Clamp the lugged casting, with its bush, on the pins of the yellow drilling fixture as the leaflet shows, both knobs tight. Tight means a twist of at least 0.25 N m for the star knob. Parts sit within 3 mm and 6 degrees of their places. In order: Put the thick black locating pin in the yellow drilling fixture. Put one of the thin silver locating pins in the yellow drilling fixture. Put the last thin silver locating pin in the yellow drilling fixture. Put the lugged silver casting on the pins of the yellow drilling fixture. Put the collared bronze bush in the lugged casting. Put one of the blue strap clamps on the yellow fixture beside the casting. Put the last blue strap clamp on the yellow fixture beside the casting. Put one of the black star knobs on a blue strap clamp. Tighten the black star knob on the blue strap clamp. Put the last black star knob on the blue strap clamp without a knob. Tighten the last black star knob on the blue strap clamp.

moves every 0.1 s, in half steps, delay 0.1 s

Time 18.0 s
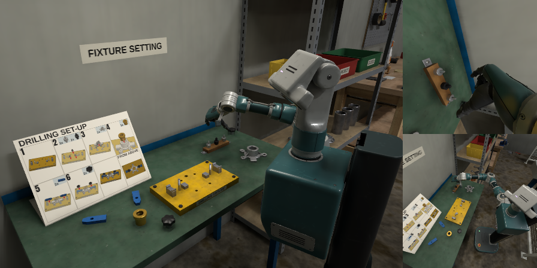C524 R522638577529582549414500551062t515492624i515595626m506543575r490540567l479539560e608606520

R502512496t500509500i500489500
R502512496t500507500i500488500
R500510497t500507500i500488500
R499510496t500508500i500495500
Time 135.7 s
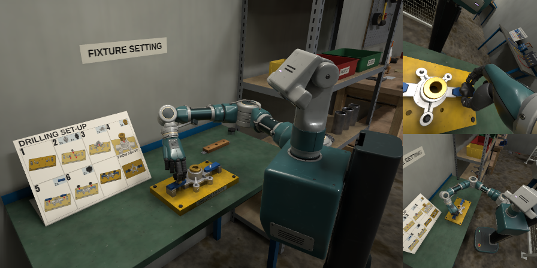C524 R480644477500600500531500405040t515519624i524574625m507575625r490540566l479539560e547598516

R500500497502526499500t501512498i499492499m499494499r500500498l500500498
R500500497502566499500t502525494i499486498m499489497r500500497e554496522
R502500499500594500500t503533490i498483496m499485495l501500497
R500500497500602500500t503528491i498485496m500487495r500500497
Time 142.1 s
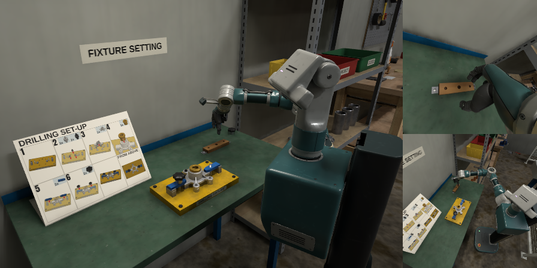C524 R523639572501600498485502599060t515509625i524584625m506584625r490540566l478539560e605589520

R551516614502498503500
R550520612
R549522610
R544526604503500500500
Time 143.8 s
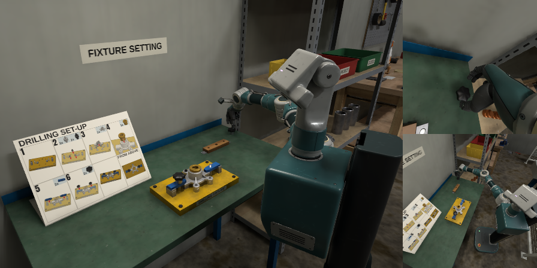C524 R545654620500600499484501599060t515509625i524584625m506584625r490540566l478539560e589595523

R501496492
hold
hold
R501502492501498502500
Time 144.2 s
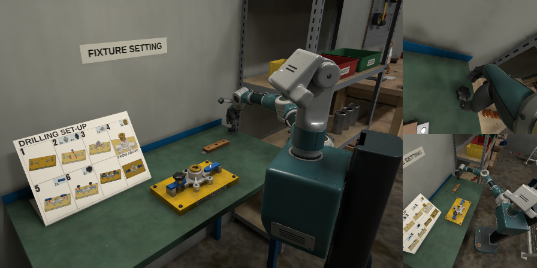C524 R545654620500600499484501599060t515509625i524584625m506584625r490540566l478539560e589595523

R504508489
R506516488503498500500
R504524489t500502500i500497500m500497500
R504524492i500498500m500499500
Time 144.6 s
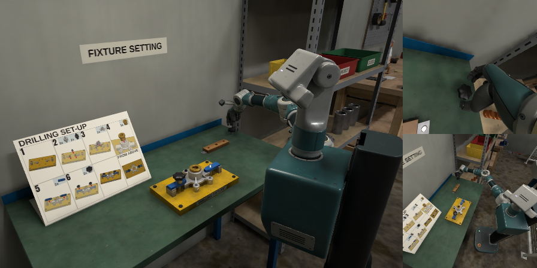C524 R546657619500600500483500599059t515509625i524584625m506584625r490540566l478539560e592596523

R501516494t500508499i500496500m500496499r500500498l501500499
R501506494t500500499i500499500m500499500r500499500l501500500
Rt500506500i500496500m500496500r500500499l500500499
R501498494t500498500i500501500m500500501r500500501l500500501
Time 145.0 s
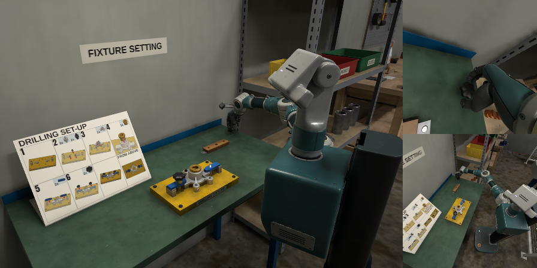C524 R546660618500600500483500599052t515514624i524581625m506581625r490540565l479539559e592597523

Rt500502500i500498500m500498500
Rt500504500i500495500m500495500
Ri500495500
Rt500504500i500495500m500495500
Rt500504500i500495500m500495500
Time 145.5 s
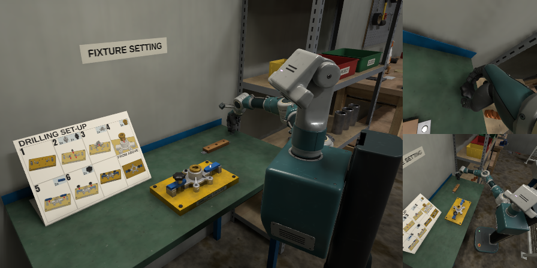C524 R546660618500600500483500599043t515518624i524576625m506576625r490540566l479539560e592597523

Ri500495500m500495500
Rt500499500i500495500m500501500
R501496494t500503500i500499500m500498500l500500499
Rt500511498i499497499m500495498r500500498l500500498
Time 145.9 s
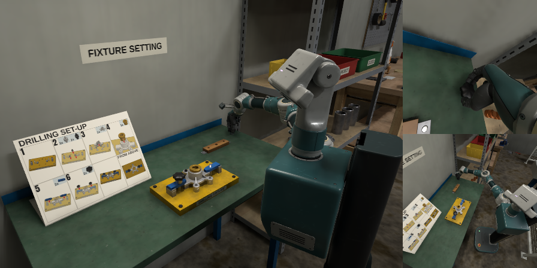C524 R546660619500600500483500599039t515518624i524572626m506573626r490540566l479539560e592597523

R501492494t501518496i499494498m500491497r500500497l501500497
R501484494t501514498i499495499m500494498r500500497
R501474494t501513498i500493499m500493498r500500497l501501497
R502470496t501513498m500492498r500500497
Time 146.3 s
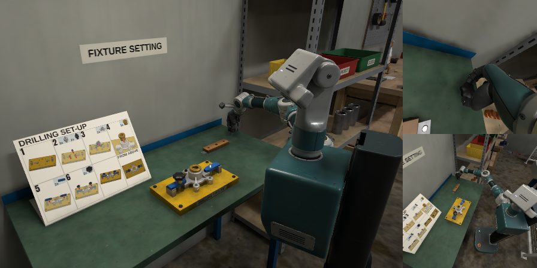C524 R546659618500600500483500599036t515521624i523571625m506573625r490540563l479539557e593597523

R502472496t501515497r500500497l500500498
R501480494t501517496i499492498m500491497r500500497l500500498
Rt501519495m499490497l500500498
R499494496i498491498r500501497l500501498
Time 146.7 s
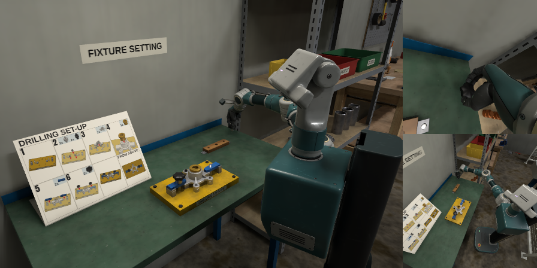C524 R546654618500600500483500599036t515520624i524571625m507572625r490540560l479540555e593595523

Rl500501498
Rl500501498
R501496494r499501499
R500488490500496500500
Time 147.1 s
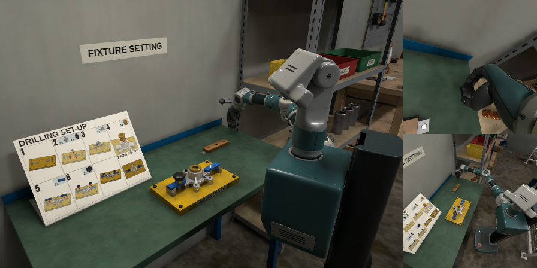C524 R546654619500600500483500599036t515521624i523571625m506572625r490541557l478541552e593595523

R500480483500490500500
R494472465500474500500t501518496r500501499l500501499
R488468447500458500500
R483470436500446500500
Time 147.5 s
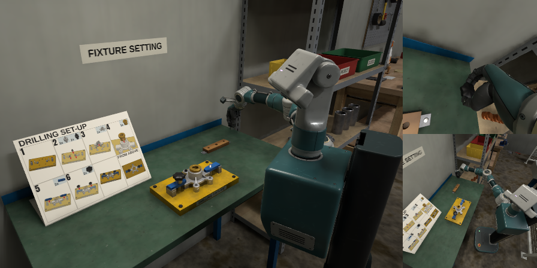C524 R545651615500600500474500597036t515521624i523571625m506572625r490542557l478541551e598594522

R482474431500440500500
R481478430500438500500
R479480428500440500500
R479484428500440500500
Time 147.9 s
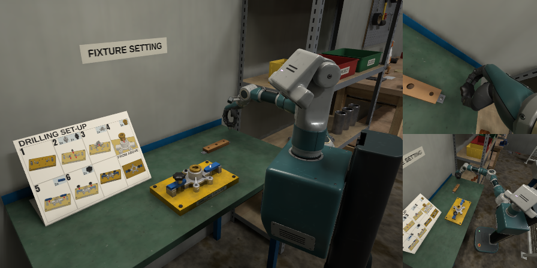C524 R541646602500600500438500578036t515521624i523571625m506572625r490542556l478542551e609595520

R481484427498438501500e515500494
R481486427498438501500e509496496
R479484428498438501500
R479486428500438500500
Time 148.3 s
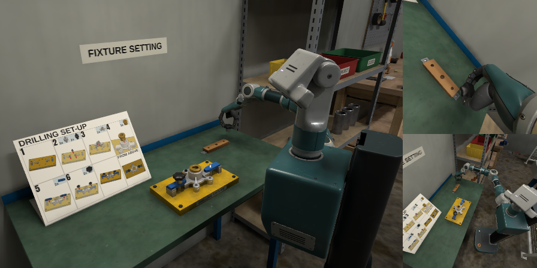C524 R537643588500600500410500544036t515521624i523571625m506572625r490542556l478542551e614596518

R479486428500438500500
R479488428498440501500
R479488428498440501500
R479488428500438500500
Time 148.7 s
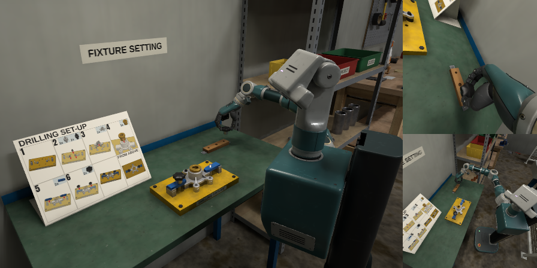C524 R532640574500600500400500502036t515521624i523571625m506572625r490542556l478542551e613596518

R479488428500438500500
R479490428500440500500
R479490428499440498500e467490509
R481490430499440498500t500518496r500501500e463484510
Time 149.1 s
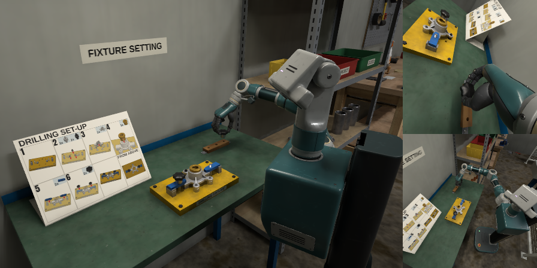C524 R528638560499600500409500459036t515521624i523571625m506572625r490542556l478542551e609595520

R479488431500440500500
R481490430500440500500
R479492428499440498500
R479492428499440498500
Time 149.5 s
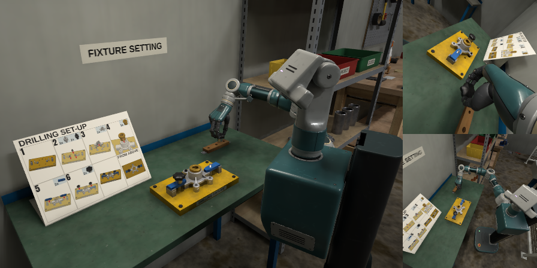C524 R524636545500600500435500424036t515521624i523571625m506572625r490543556l478542551e603593521

R481492430500440500500
R481492430500440500500
R482494429499440498500e449488505
R481494430499440498500e450486502
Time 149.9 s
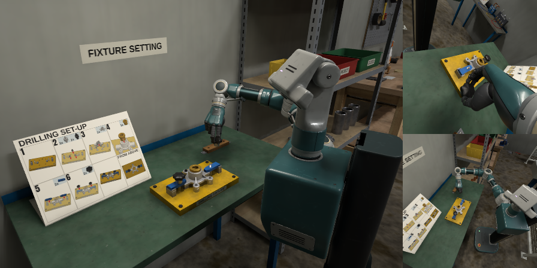C524 R519635531500600500474500403036t515521624i523571625m506572625r490543556l478542551e594592523

R481496430500440500500e451490501
R481498430500440500500e450492500
R481502430500440500500
R482508431499442498500
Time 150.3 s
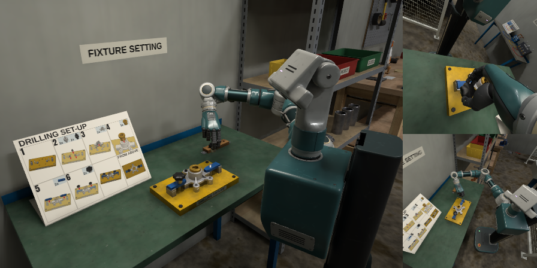C524 R515634517500600500518500402036t515521624i523571625m506572625r490543556l478542551e584589523

R484514437499448498500
R489516458500466500500
R496516481500484500500
R501512494
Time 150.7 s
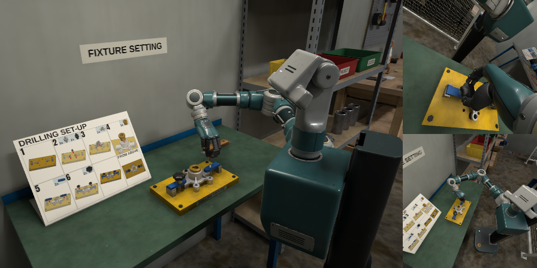C524 R511637505501600500552499414036t515521624i523571625m506572625r490543556l478542551e574589522

hold
hold
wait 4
R502498499
hold
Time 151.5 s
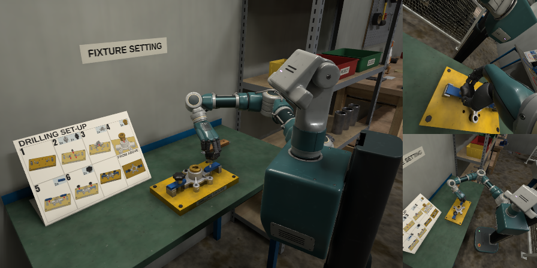C524 R511639505501600499553499415036t515521624i523571625m506572625r490543556l478542551e573590522

hold
R500500497
hold
R499506496
R500512493502500499500
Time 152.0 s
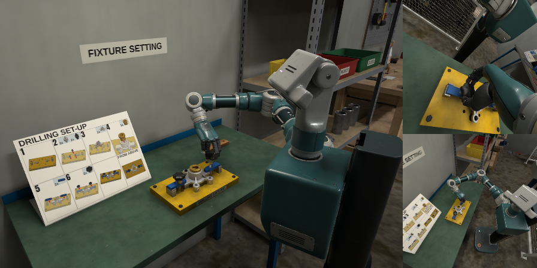C524 R511639505501600499553499415036t515521624i523571625m506572625r490543556l478542551e573590522

R501514492
R501514494
R500514497e500500500
R500512497
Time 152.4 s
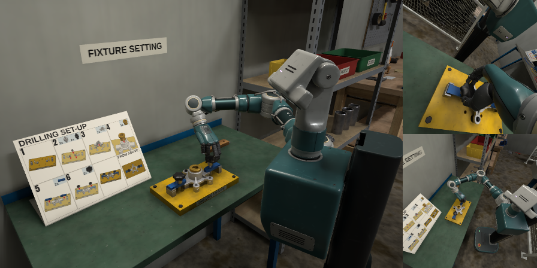C524 R511642505502600500553499415036t515521624i523571625m506572625r490543556l478542551e573591523

R499506496
hold
hold
R500502497500550500500m501491498
R500502497500598500500e579508506
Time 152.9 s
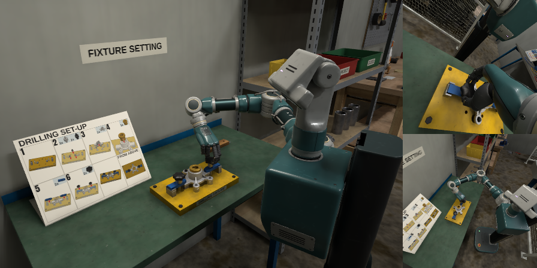C524 R511643504502600500553499415036t515521624i523571625m506572625r490543556l478542551e573591523

R502502496500622500500t500516496i499492498
R500502497500624500500t501516497
R500502497500624500500e613510489
R500502497500622500500t502516497m499491498
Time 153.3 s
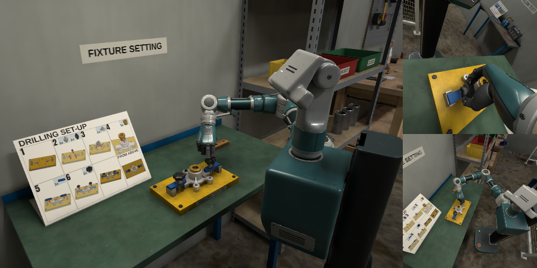C524 R511643504502600499479500402036t514521624i524571625m507573625r490543556l478542551e591593523

R499502498498614501500
R499502498498606501500
R499502498500598500500
R499502498501594502500
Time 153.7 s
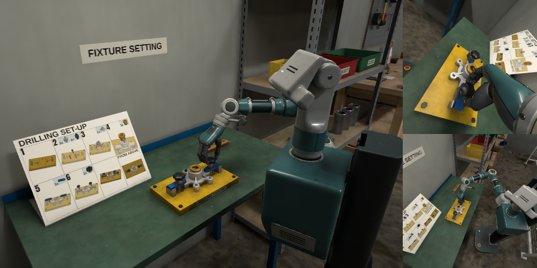C524 R511643503501600498414500449036t514521624i524571625m506573625r490543556l478542551e610595519

R499502498501590502500
R499502498500588500500
R499502498500588500500
R499502498500590500500e467482509
